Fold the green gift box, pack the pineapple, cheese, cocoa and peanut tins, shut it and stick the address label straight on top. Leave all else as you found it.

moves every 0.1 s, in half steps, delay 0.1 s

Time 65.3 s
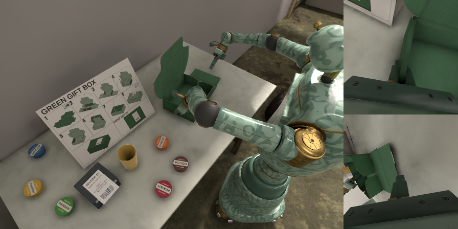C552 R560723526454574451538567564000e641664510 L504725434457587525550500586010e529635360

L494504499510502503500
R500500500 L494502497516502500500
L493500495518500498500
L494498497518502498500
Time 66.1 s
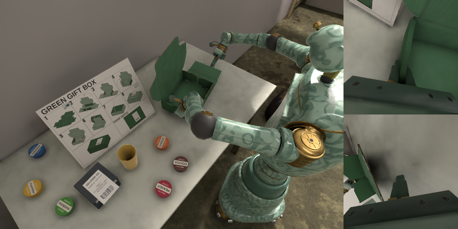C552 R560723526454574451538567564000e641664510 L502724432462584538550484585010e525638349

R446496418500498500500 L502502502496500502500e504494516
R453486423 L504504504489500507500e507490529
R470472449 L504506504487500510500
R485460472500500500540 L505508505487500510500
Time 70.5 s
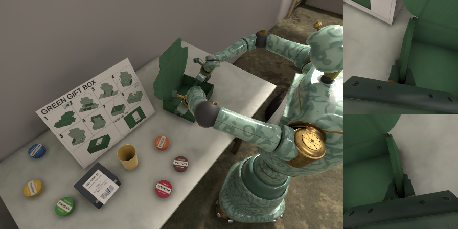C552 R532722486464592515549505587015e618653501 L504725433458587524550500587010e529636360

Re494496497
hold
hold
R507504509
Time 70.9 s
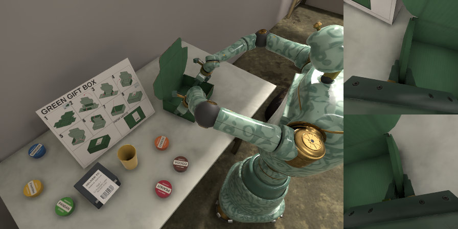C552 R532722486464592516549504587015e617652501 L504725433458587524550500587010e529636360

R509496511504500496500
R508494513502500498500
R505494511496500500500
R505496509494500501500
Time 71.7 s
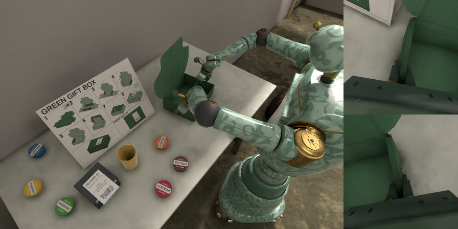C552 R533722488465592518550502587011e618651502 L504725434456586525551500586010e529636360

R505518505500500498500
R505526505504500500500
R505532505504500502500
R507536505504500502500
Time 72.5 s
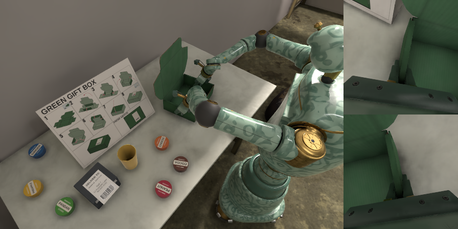C552 R532725488463590521549500587011e617653501 L504725434457587524550500587010e529636361

hold
R513514486500504500500 L492500487505506509500
R522500465500508498500 L497498470505510509500
R529496440500510498500 L498498450505512509500
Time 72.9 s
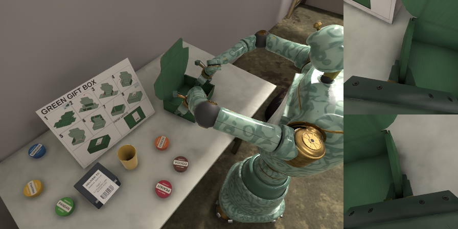C552 R534725485463590522551500586010e617653501 L505725432458587525551500586010e529636359

R535496421500512498500 L502498433505514507500
R538498413498512498500 L506502427505514505500e480504416
R538502413498512496500 L506502427503514506500e483512409
R538502415498512496500 L506504429503514506500e487520409
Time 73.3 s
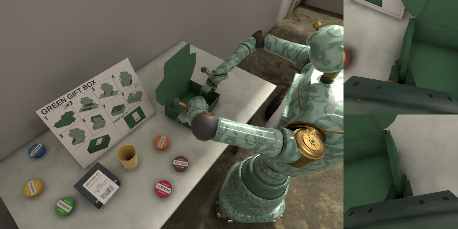C552 R540724468465590526559500581010e614652499 L506725418459586531560500580010e525633345

R538502413498512496500e464496470 L506504429503516506500e493524404
R538502413498512496500e457482461 L508504429502514504500e496530400
R536500413498512498500e450470451 L506504429505514505500e506534397
R538500411498512498500e449476445 L508504427505514505500e514530400
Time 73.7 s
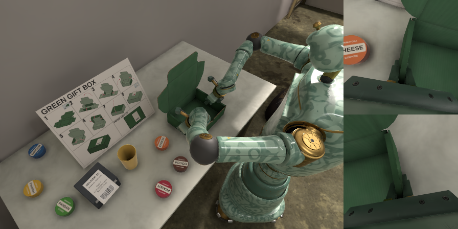C552 R548725450468590529567500574010e605650491 L509725404463586535568500573010e524637326

R536500415498512498500e455492445 L506504431505514505500e521532401
R530500432498510496500e469502455 L503504443503512506500e521532417
R522502451498506496500e478498464 L501506458502508504500e519530437
R515502474498504498500e488496481 L497504476
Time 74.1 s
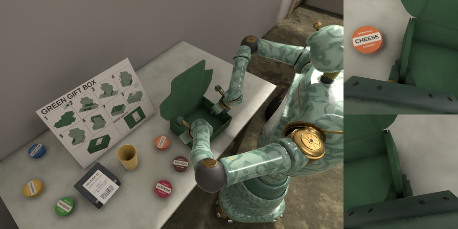C552 R554724433471590532574500568010e595647479 L511724391467586538574499567010e527641308

L495504491505502505500
hold
hold
R504488504500498498535 L494498497505500505535
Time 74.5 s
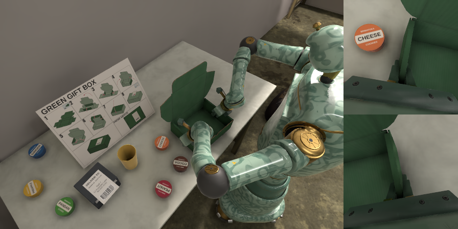C552 R555725431471590532575500567010e593647476 L512724389467586538575500566010e528643304

R504476502 L496488496
R505464495 L503472494
R513456488 L509458489
R520440486 L512440481
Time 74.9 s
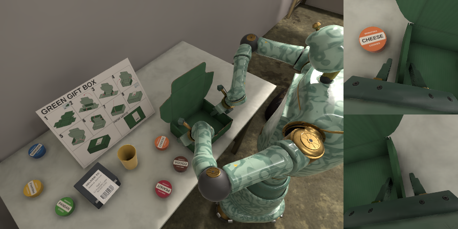C552 R556720431471590532574500567045e594644477 L511722388466585539575500566045e529642302

R526426485 L513424472
R529420487e506470499 L514420468e529464452
R529424487e508446497 L508424467
R519454492e506452497 L472442463
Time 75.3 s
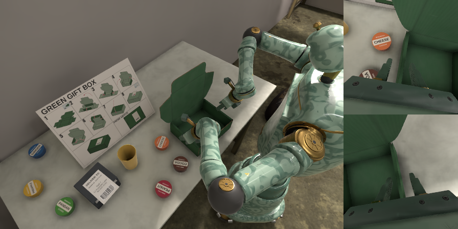C552 R562703427471590532574500567045e595635477 L514705382465585540575500566045e534636292

L430462456
L410472452
L408474452
L410472452
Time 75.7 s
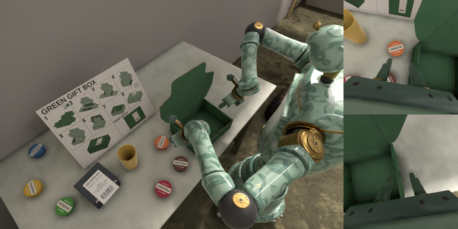C552 R563699426471590532574500567045e595629477 L502697374465585540575500566045e540635284

R502498500 L420474455
L450484472
L483494490
hold
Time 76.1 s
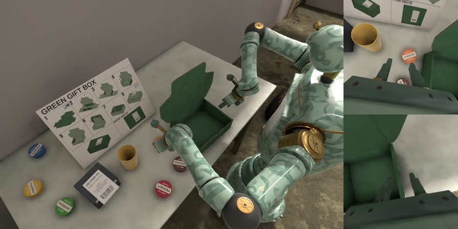C552 R563699426472590532574500567045e595629477 L485692365465585540575500566045e542635282

hold
hold
L500500500
L502498500
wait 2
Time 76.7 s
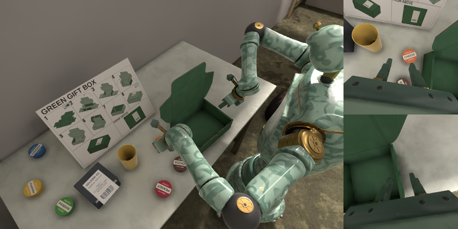C552 R563699426472590532574500567045e595629476 L485692365465585540575500566045e542635282

hold
B500501499
B500504497
B500509494
B500514492
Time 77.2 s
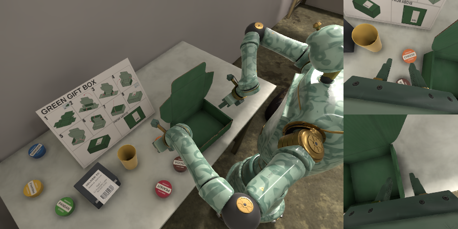C552 R563699426472590532574500567045e595629476 L485692365465585540576500565045e541635281

B500519489
B499524486
B499528482
B500532480
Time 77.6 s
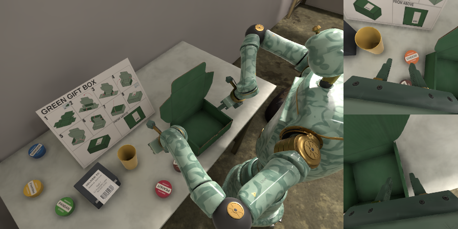C552 R561699422473590533576500564045e595629471 L481692364466585541578500563045e534635278

B500536478
B500540476
B500543474
B500546472
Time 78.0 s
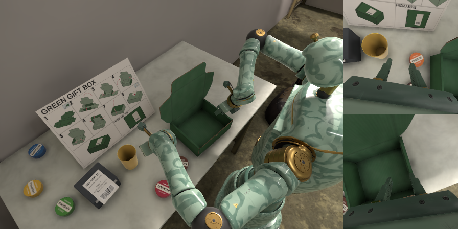C552 R556699414475590534580500559045e593629460 L473692361469585543582500558045e520635272

B500548470
B500550469
B500551469
B501553468
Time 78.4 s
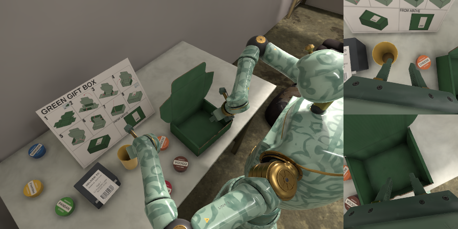C552 R549699403478590537585500552045e590629447 L461692358473585546586500550045e501635265

B501553467
B500554467
B500554467
B500554467
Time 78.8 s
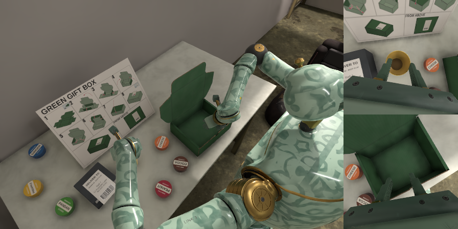C552 R540699393482590539590500543045e585629432 L448692357478585548591500541045e478635260

B500552468
B500550469
B501548470
B500546472
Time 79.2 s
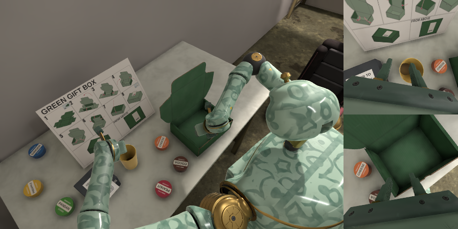C552 R532699384485590540594500535045e579629417 L437692356482585550594500533045e456635257

B500544473
B500540475
B500536478
B500533480
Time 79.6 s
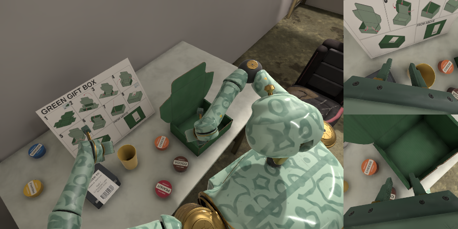C552 R521699376489590541596500526045e573629406 L424692357487585552597500524045e437635257

B500529482
B500525485
B500520488
B500515491
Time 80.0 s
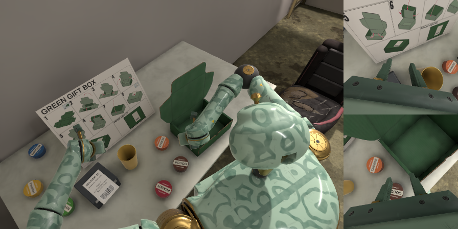C552 R515699372491590542598500521045e568629399 L417692358490585552598500519045e424635257

B499510493
B499506496
hold
hold
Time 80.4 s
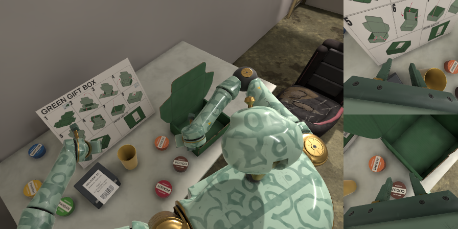C552 R513699370492590542598500519045e567629396 L415692358491585552599500517045e419635257

hold
hold
hold
R488526469496498502540 L462508482498484496500
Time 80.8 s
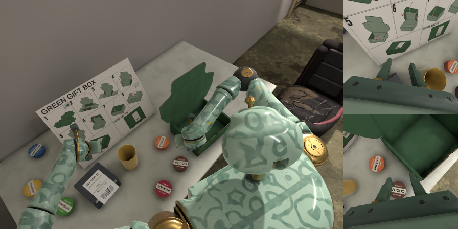C552 R513699370492590542598500519045e566629396 L415692358491585552599500517045e419635257

R475552439492494503540 L423518465493468493500
R475562424488494497540 L408526456493462491500
R483560427483494494519 L408528454493462491540
R495538456 L412528456491462493540
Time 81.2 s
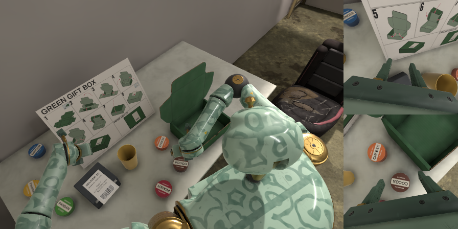C552 R510707362490592538598501521088e559637393 L404695354486587548595498532045e420637255

R500512486 L415530458491462495540
R502500498498500500500 L414532456493460495519e495500511
L414532454493460495500e498498514
L412530456491462495500
